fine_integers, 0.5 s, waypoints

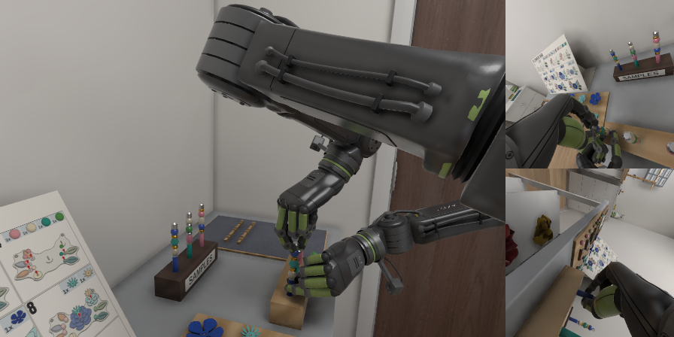R 428 278 70, 46 81 -37, -87 50 1, 0, tips 15 37 124, 16 57 125, 7 45 63, -10 43 56, -22 42 51. L 426 279 156, -1 2 -100, 17 -99 -2, 5, tips 15 -36 125, 24 -54 126, 7 -58 126, -10 -40 66, -22 -39 60. Base. Camera -65 479 404, 95 -22 -21, -22 -97 3
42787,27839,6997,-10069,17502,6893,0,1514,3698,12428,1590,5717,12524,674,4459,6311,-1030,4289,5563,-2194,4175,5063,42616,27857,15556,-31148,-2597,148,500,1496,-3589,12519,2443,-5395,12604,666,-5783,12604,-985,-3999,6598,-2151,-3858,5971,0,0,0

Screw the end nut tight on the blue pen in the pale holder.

42737,27784,7009,-10073,17506,6892,0,1771,5218,11914,1885,4314,12051,669,4408,6375,-1064,4236,5599,-2141,4130,5159,42825,27899,15527,-30912,5234,200,0,1594,-4659,12169,2330,-5152,12419,567,-5251,12347,-981,-3998,6089,-2053,-3997,5567,-20,-4,0
